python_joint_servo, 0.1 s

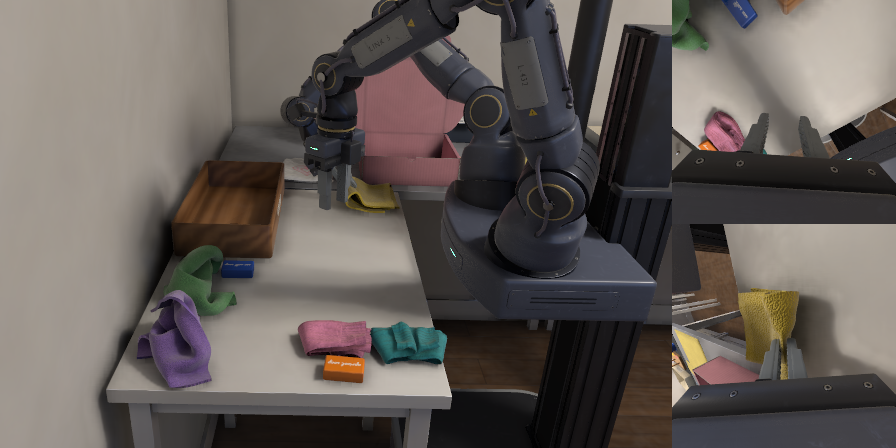R joints 34 49 30 93 -42 85 -69, 365 -304 816, -58 0 -81, 81 0 -58, 8. L joints -26 27 -4 106 -20 57 -5, 413 88 943, 0 0 -100, -65 -76 0, 38. Torso joints 480. Base. Camera 440 1113 1371, -3 -91 -42, -100 2 3
right.servo_j([0.598, 0.858, 0.521, 1.631, -0.731, 1.486, -1.210])
right.gripper.move(0.008)
left.servo_j([-0.462, 0.472, -0.063, 1.847, -0.358, 0.993, -0.079])
left.gripper.move(0.038)
torso.move(0.480)
base.move(0.000, 0.000, 0.000)

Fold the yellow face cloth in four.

right.servo_j([0.628, 0.737, 0.557, 1.736, -0.718, 1.407, -1.186])
right.gripper.move(0.005)
